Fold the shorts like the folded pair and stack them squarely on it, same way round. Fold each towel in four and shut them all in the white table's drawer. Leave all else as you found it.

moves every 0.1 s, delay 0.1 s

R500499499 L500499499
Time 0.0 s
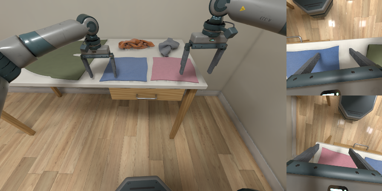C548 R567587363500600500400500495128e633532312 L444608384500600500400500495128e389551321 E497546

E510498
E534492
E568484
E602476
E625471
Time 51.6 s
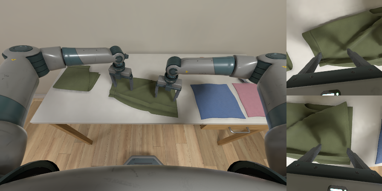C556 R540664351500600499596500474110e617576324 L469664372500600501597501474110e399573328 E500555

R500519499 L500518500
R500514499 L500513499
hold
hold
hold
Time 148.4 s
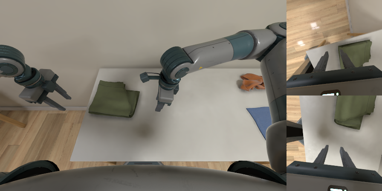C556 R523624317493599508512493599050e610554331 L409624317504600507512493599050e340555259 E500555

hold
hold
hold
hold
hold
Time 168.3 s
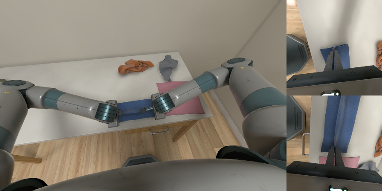C556 R520668333493591541484458590004e602591335 L463668322492591541485458589004e386593306 E492555

R500500499501500500500
hold
hold
hold
R500497504500500500536 L499497504500500500536
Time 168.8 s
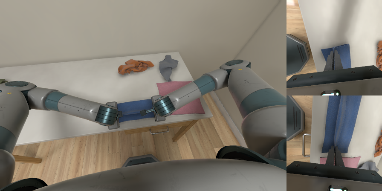C556 R520668332493591542484458589004e602591335 L463668322492591541485458589004e386593306 E492555

R499495509 L499495508
R499494510 L498494509
hold
hold
hold
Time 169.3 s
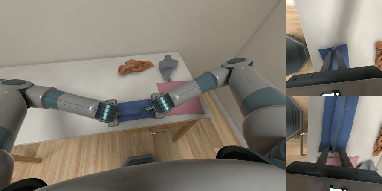C556 R520667335493591542484458589040e602589336 L463667325492591541485458590040e385591306 E492555

hold
hold
hold
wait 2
R500500500494500499500 L500500500494500499500
R500500501488500498500 L500501501488500498500
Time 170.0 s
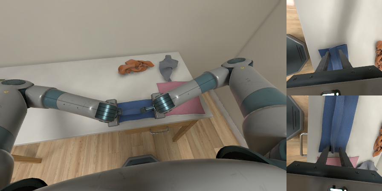C556 R520667335493591541484459590040e602589336 L463667325493591540485459590040e385591306 E492555

R500500501482500497500e502478506 L500501501483500497500
R500501500480500497500 L500501500481500496500
R499501499480501497500 L500501499480500496500
R499501498480501497500 L500501499480500496500
R499502498480500497500 L500502498480499496500
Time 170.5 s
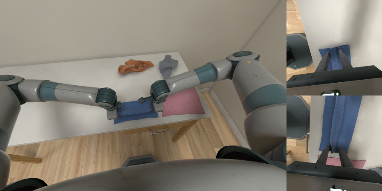C556 R520668335498599515483484597040e603581338 L463668325497599515484484597040e382585307 E492555

R500502499480500497500 L500502499481499496500
R500503499480500497500 L500502499481500497500
R500502499481500497500 L501502499482500497500e505495505
R499501499487500498500 L501501499487500498500
R500500499493500499500
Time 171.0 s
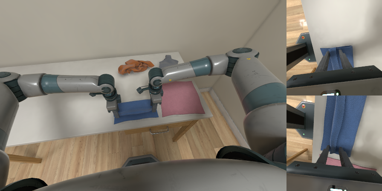C556 R520669335502599488483512598040e600580339 L463669325502599489483511598040e383583308 E492555

L501500499497500499500
hold
hold
hold
R501499493500500500525 L501499492500500500525
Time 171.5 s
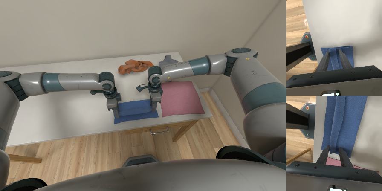C556 R520669335502599486483514598040e600580339 L463670325502599486483514598040e383583308 E492555

R502498486 L502498485
R503498481 L503498480
R504498480 L503498480
R504499480 L503499480
R504499481e502500499 L503499481
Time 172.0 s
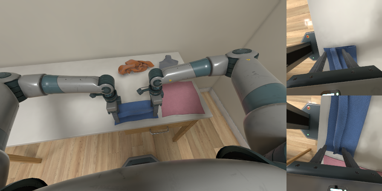C556 R521669329502599486483514598065e601581339 L464669319502599487483513598065e382584307 E492555

R503500481 L503500481500500500500
R503499482 L502499482
R502499486 L502499487
L501499492
hold
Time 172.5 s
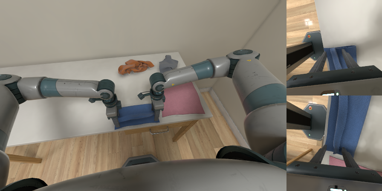C556 R522669323502599486483514598065e602581338 L465669313502599487483513598065e382585306 E492555

hold
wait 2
R500497499 L500497498
R500496498 L500496498
R500495496 L501495496
R501497495 L501497495
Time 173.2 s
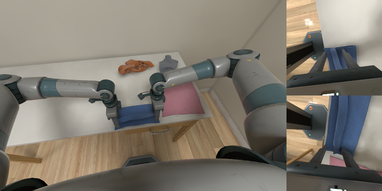C556 R522668323502599486483514598065e602581338 L465668312502599487483513598065e382585306 E492555

R501498493 L501498492
R501498492 L501499491
R501498492 L502499490
R501497492 L502499490
R501497493 L502499490
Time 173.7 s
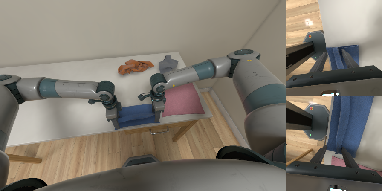C556 R522668320502599486483514598065e603581338 L465668310502599487483513598065e382585306 E492555

R501496493 L502498491
R501496493 L501497491
R501496493 L501497492
R501496493 L501496492
R501497493 L501496492
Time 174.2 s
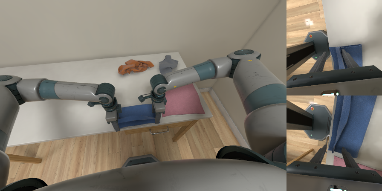C556 R523666318502599486483514598065e603581338 L466667306502599487483513598065e382586306 E492555

R501497493 L501496492
R501498493 L501496492
R502499492 L501497491
R502500492 L502498491
R502501492 L502499491
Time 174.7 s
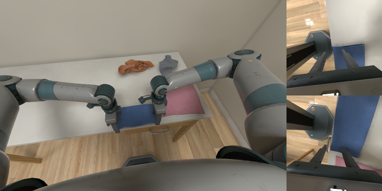C556 R523666315502599486483514598065e603581338 L467666303503599487483513598065e382586306 E492555

R501501492 L502500491
R501501492 L501500491
R501500492 L501501491
R501501493 L501501492
R501501493 L501501492
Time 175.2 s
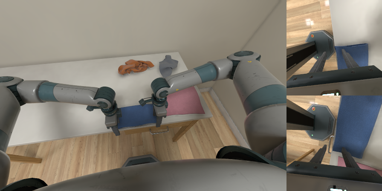C556 R524666312502599486483514598065e603582337 L467666300502599487483514598065e382587306 E492555

R501501493 L501501492
R501501492 L501502491
R501502492 L502502491e502502501
R501502492 L502502491e502502501
L501501494e501500501
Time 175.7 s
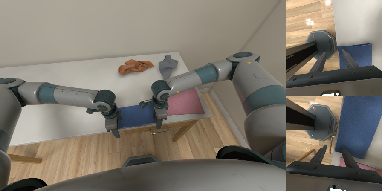C556 R524667310502599486483514598065e603584337 L468667297502599487483514598065e383588306 E492555

hold
hold
hold
R501485501500500500475e501487503 L500495499500500500485
R503470503e504478504 L500489500500499500500
R508460509501500500500e511469503 L500485500501494501500
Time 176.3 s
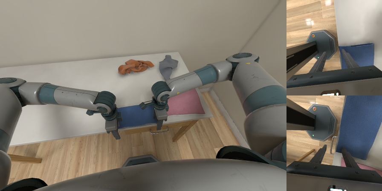C556 R524666309502599486483514598047e604581337 L468667296502599487483514598050e382587306 E492555

R514460513e518469499 L500484501501489501500
R521466519502501500500e526469494 L500484502501483501500
R527473523e533475488 L500485504501479502500
R531479526502501500500e537478484 L500488508501476502500
R534483527502500500500e538481481 L500492511501475502500
